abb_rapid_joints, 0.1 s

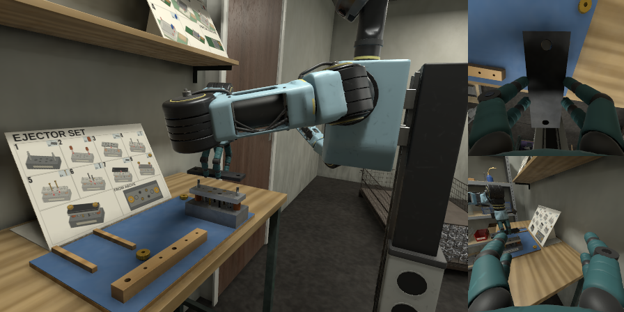R joints 11 30 33 100 -71 92 -147, 473 -321 1157, 46 89 -7, 89 -46 2, 112, tips 19 -66 131, 19 66 131, -19 66 131, -19 -66 131. L joints 73 41 -72 116 -100 102 -8, 409 117 1019, 1 1 -100, 17 -99 -1, 49, tips 19 33 130, 19 -33 131, -19 -33 131, -19 33 131. Torso joints 755. Base. Camera 5 774 1226, 46 -87 -20, -88 -47 4
T_ROB_R: MoveAbsJ [10.9,29.9,32.6,100.3,-71.4,91.7,-146.9], vmax, fine, tool0;
T_ROB_R: g_MoveTo 111.7;
T_ROB_R: Set_thumb [18.6,-65.8,131.2];
T_ROB_R: Set_index [18.6,65.7,131.2];
T_ROB_R: Set_middle [-18.6,65.7,131.2];
T_ROB_R: Set_ring [-18.6,-65.7,131.2];
T_ROB_L: MoveAbsJ [72.7,40.6,-72.1,116.3,-99.7,101.6,-7.6], vmax, fine, tool0;
T_ROB_L: g_MoveTo 49.0;
T_ROB_L: Set_thumb [18.7,32.6,130.3];
T_ROB_L: Set_index [18.6,-32.6,131.0];
T_ROB_L: Set_middle [-18.6,-32.7,130.9];
T_ROB_L: Set_ring [-18.6,32.5,130.8];
Set_torso [755.1];
Set_base [0.0,0.0,0.0];

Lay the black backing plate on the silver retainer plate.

T_ROB_R: MoveAbsJ [10.8,29.9,32.7,100.3,-71.4,91.8,-147.0], vmax, fine, tool0;
T_ROB_L: MoveAbsJ [71.4,40.4,-73.8,116.3,-101.1,99.3,-15.2], vmax, fine, tool0;
T_ROB_L: g_MoveTo 34.0;
T_ROB_L: Set_thumb [18.7,3.1,120.8];
T_ROB_L: Set_index [18.6,12.6,110.2];
T_ROB_L: Set_middle [-18.6,11.5,111.1];
T_ROB_L: Set_ring [-18.6,-12.0,111.1];
Set_base [-0.1,0.2,0.0];
